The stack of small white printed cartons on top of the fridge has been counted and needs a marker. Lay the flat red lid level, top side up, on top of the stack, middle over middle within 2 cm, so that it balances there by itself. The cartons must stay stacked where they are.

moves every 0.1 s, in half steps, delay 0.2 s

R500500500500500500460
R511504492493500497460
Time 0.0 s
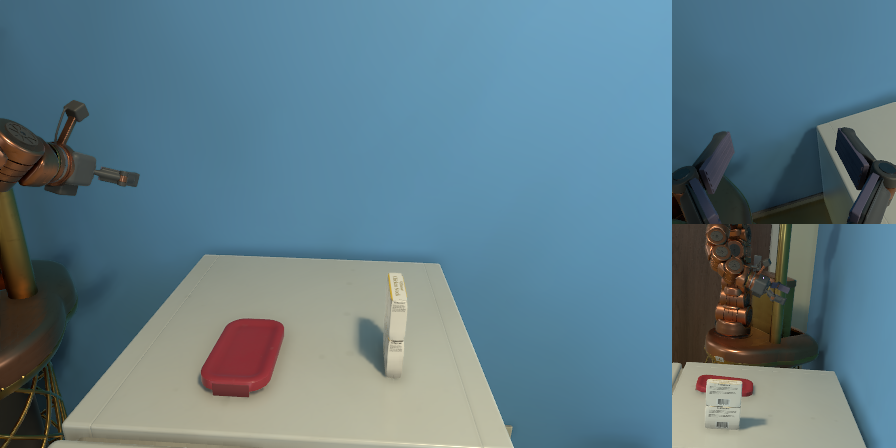C520 R400549449516532593595519477096e349486383

R525510483485500495460
R540518472476502492460
R549524467468502490460
R552528464463502488460
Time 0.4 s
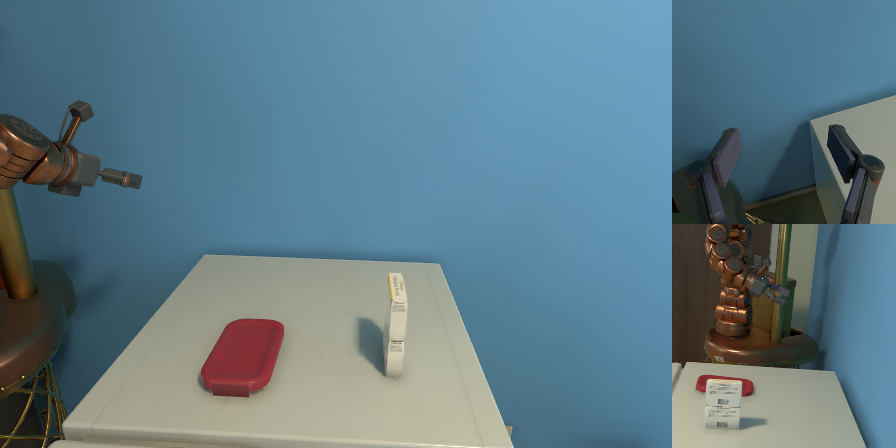C520 R404551446517539591596514476079e350485384

R554528464463502486464
R552532462465502486500
R552536462463504486500
R554536462463504486500
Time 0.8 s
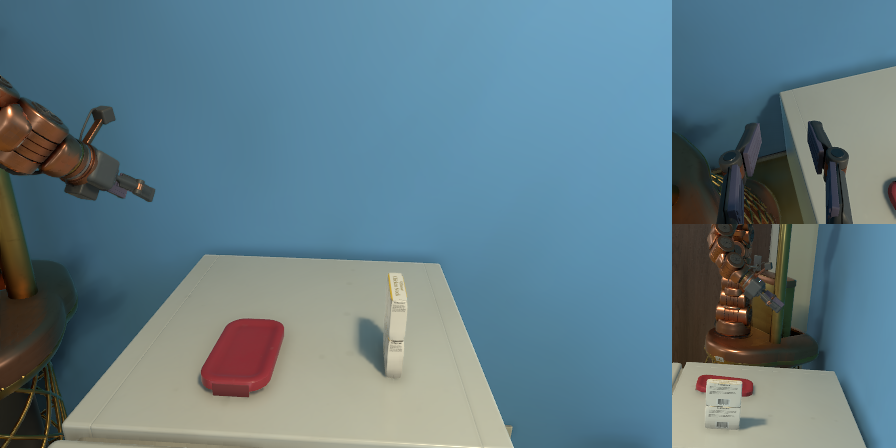C520 R415557439522559578596499473043e355481391

R552536464463504486500
R552538464463504486500
R550540464463504488500
R550540462463502486500
